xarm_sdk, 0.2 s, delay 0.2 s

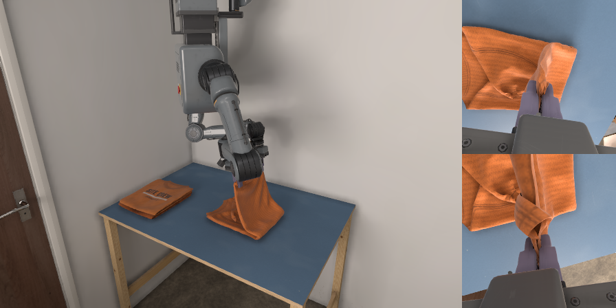R 139 -143 238, 10 -10 -99, 66 -74 14, 7. L 285 -11 238, 10 -10 -99, 66 -74 14, 8. Base. Camera -178 -1384 892, 21 91 -37, 97 -23 -1
right.set_servo_cartesian([139.2, -143.3, 237.6, 172.0, -0.2, 41.9])
right.set_gripper_position(66)
left.set_servo_cartesian([285.2, -10.5, 238.3, 172.0, -0.2, 41.8])
left.set_gripper_position(69)
base.move(0.0, 0.0, 0.0)

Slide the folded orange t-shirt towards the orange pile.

right.set_servo_cartesian([139.1, -143.2, 237.8, 172.0, -0.2, 41.9])
right.set_gripper_position(51)
left.set_servo_cartesian([284.9, -10.2, 238.3, 172.0, -0.2, 41.8])
left.set_gripper_position(50)
base.move(-0.2, 0.2, 0.0)
